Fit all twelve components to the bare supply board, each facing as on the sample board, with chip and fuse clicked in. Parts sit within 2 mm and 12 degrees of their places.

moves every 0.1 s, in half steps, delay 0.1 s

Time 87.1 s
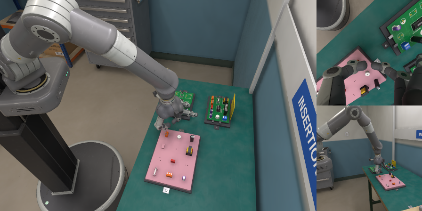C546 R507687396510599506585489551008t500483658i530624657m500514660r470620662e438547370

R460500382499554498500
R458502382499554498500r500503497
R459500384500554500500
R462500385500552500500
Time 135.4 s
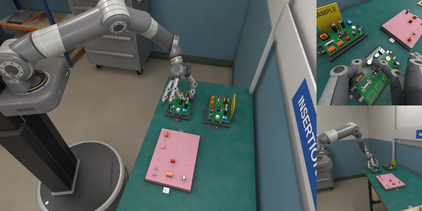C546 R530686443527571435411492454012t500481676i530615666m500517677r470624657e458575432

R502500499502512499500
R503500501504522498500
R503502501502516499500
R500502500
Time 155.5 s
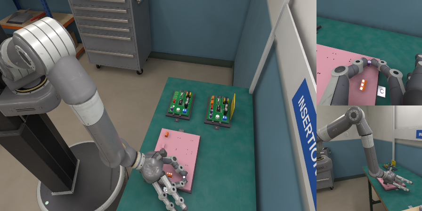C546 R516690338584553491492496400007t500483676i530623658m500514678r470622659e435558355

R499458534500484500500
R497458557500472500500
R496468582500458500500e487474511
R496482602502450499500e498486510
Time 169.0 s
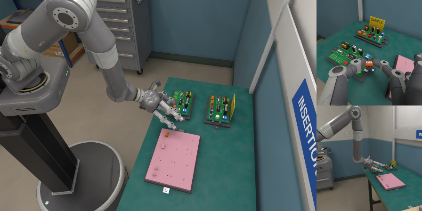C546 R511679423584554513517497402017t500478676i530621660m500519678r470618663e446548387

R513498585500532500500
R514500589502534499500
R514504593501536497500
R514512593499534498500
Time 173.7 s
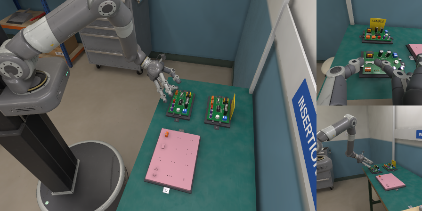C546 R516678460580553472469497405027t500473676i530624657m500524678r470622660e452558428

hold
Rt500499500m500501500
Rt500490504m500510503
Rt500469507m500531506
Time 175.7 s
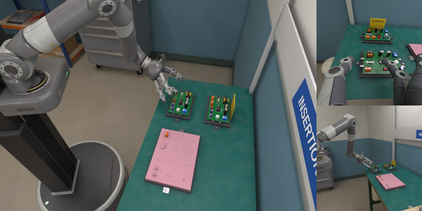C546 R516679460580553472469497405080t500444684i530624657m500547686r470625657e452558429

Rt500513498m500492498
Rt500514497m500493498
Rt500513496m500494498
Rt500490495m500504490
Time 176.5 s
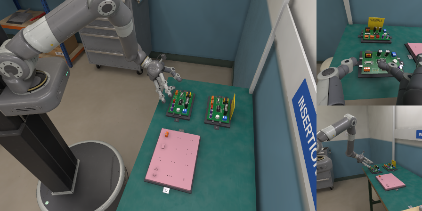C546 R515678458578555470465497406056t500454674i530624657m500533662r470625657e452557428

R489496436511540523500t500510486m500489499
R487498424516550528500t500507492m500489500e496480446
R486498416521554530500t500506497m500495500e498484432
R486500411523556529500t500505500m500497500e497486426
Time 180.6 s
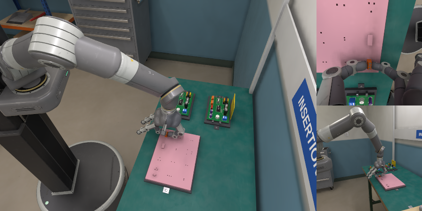C546 R502696391494600502404494527008t500483657i530622659m500514659r470621660e440559359

Rt500506498i500492506r500492506
Ri500492506m500492497r500492506
Ri500492505r500492505
Ri500492505m500492496r500492505
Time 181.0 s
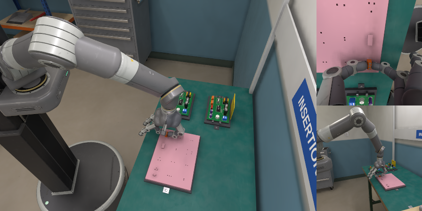C546 R502696391494600502404494527007t500483657i530612666m500513660r470612667e440559359

Ri500506496r500506496
Rt500505497i500506496r500506496
Ri500506496r500506496
Ri500506495r500506495
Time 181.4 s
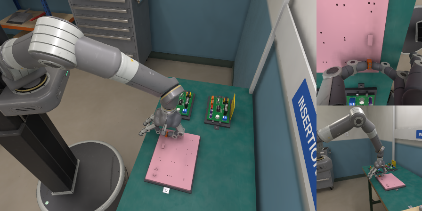C546 R502696391494600502404494527007t500483657i530614665m500513660r470613666e440559359

Ri500506495r500506495
Ri500506495r500506495
Ri500504497r500506495
hold
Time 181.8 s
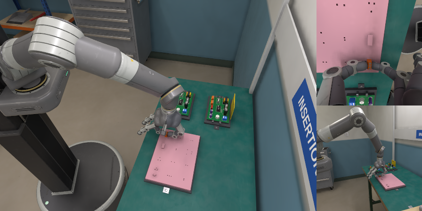C546 R502696391494600502404494527007t500483657i530620660m500513660r470620661e440559359

hold
hold
R500496500
R500490500
R499480503500498500500
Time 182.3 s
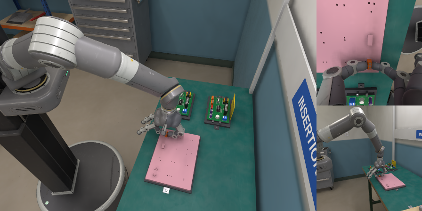C546 R502695391494600502404494527007t500483657i530622659m500513660r470623658e440559359

R501468506500492500500
R504464513500478500500
R504468522500464500500
R508480534500448500500e504508498
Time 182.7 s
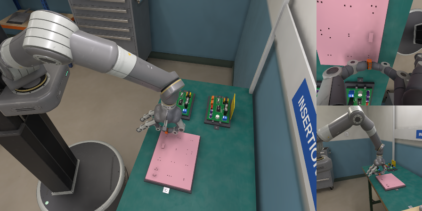C546 R502689392494600501402494519007t500483657i530622659m500513660r470623658e438556360

R509490542500436500500e511520499
R511498546500432500500e517524503
R512500548500430500500e518526505
R510500548500428500500e519526506
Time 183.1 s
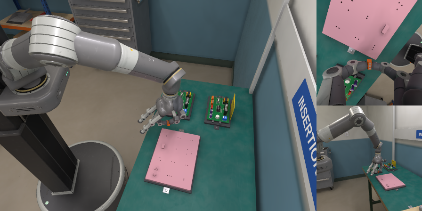C546 R504686401495600499404494473007t500483657i530622659m500513660r470623658e440559360

R509500547500428500500e519526506
R509500547500430500500e519528506
R512500548500430500500e517528507
R512500548500430500500e517528507
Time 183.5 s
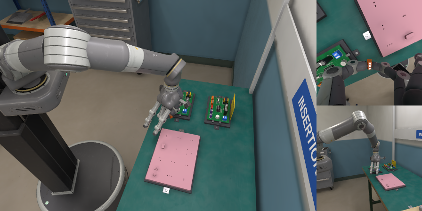C546 R506686412496600496434494426007t500483657i530622659m500513660r470623658e444565361

R510500548502430499500e517528507
R510500548501430497500e517532507
R509500547499430498500
R509500547500430500500
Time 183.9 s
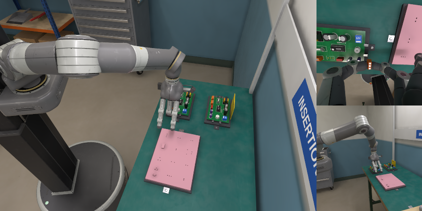C546 R509686422499600494483494402007t500483657i530622659m500513660r470623658e448572363

R510500548500428500500
R512500548500428500500e517536512
R510500548500430500500e516542510
R510502548502430499500e515538513
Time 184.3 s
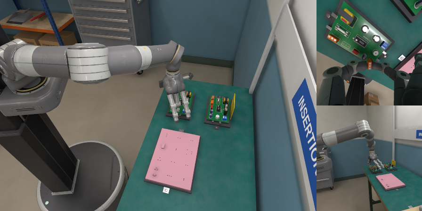C546 R511686433502600494538494408007t500483657i530622659m500513660r470623658e452579367

R512500548502430499500e514534515
R510500548500430500500e516536519
R508504545500434500500
R509512538502444499500
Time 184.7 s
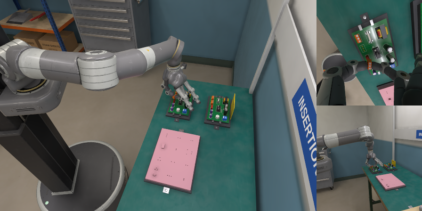C546 R514686444504600496581495441007t500483657i530622659m500513660r470623658e456588370

R505520529502456499500
R503524516499474498500
R502524508499488498500
R500518504
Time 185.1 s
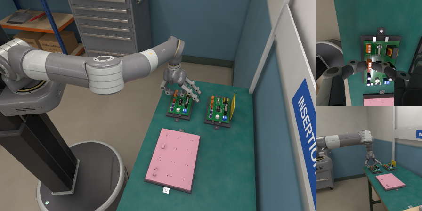C546 R515690451505600498596494472007t500483657i530622659m500513660r470623658e458594374

R500508500
hold
hold
R500500500
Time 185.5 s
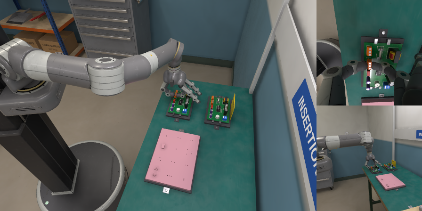C546 R515693451506600498596494474007t500483657i530622659m500513660r470623658e458596374

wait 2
R498500501503500505500
R498502501504500507500
R500504500
R500506500501502502500
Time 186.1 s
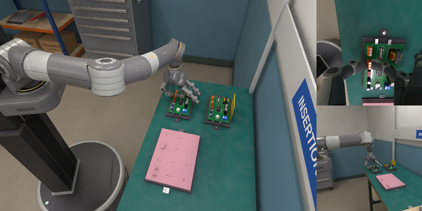C546 R515693451503600500596497474007t500483657i530622659m500513660r470623658e458597374

R498508501
R499508498
R499506498e499508498
R500504500e499508498
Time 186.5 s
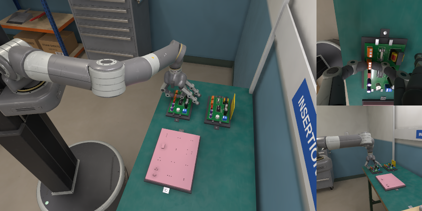C546 R515695451502600500596498473007t500483657i530622659m500513660r470623658e458598374

Re500504500
hold
hold
hold
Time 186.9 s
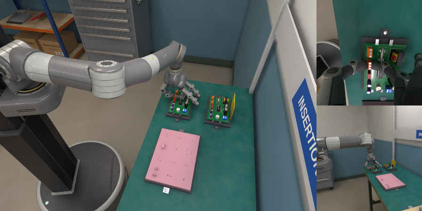C546 R515695451502600500596498473006t500484657i530622659m500513659r470623658e458599374

Rt500502499i500501499m500496498
Rt500500499i500499500m500499500
Rt500498500i500499500m500501500
Rt500497500i500500501m500503500
Rt500496500i500501500m500504500
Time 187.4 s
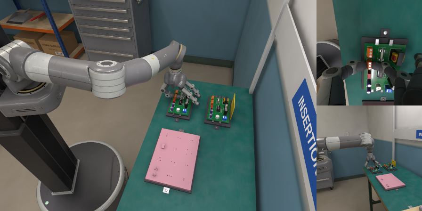C546 R515695451502600500596498473009t500482657i530621659m500515660r470623658e458599374

hold
Rt500498500i500500499m500503500
Ri500505496r500501499
Ri500505496
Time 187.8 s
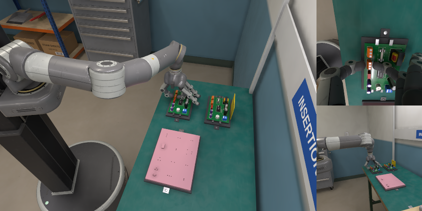C546 R515695451502600500596498473016t500479657i530619662m500519660r470623658e458599374

Rr500501499
Rt500500501i500503497
R500496500r500501500
R500486500
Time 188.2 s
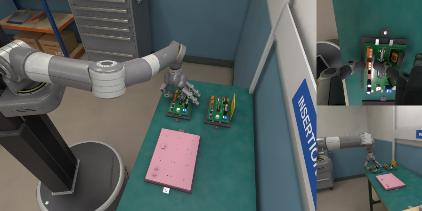C546 R515695451502600500596498473017t500478657i530623658m500519660r470624657e458599374

R500472500
R500454500
R500438500e496464495
R497430499e496464495
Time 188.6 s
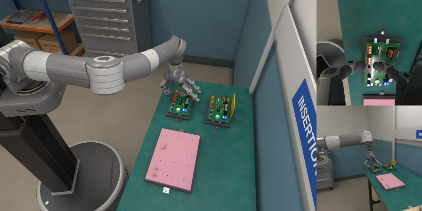C546 R515687451502600500596498473017t500479658i530624657m500519660r470625657e458594374

R492428497
R475436494
R454448487
R442466482
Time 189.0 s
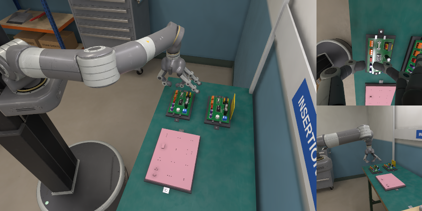C546 R511672450503600500596497473017t500479658i530624657m500519660r470625657e455584371

R440482482e476478465
R449494487
R470498493
R488500497
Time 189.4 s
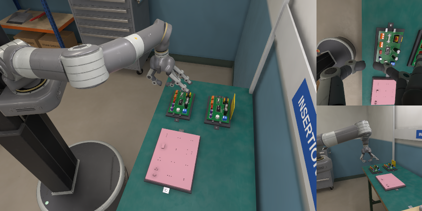C546 R499669447503600500596497473017t500479658i530624657m500519660r470625657e450578363

R496502500
hold
hold
hold
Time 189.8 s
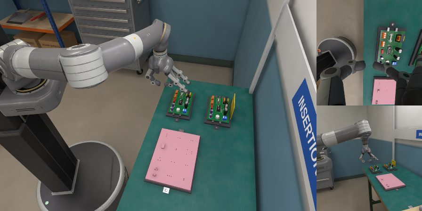C546 R498669447502600500596498473017t500479658i530624657m500519660r470625657e450578363

hold
hold
hold
hold
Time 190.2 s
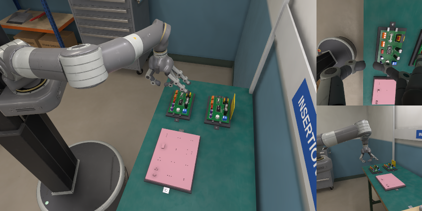C546 R498669447502600500596498473017t500479658i530624657m500519660r470625657e450578363

hold
hold
hold
hold
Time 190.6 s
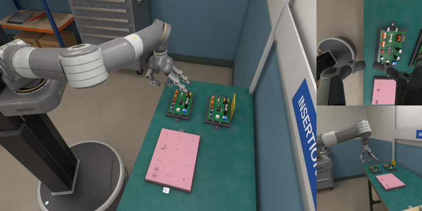C546 R498669447502600500596498473017t500479658i530624657m500519660r470625657e450578363

done
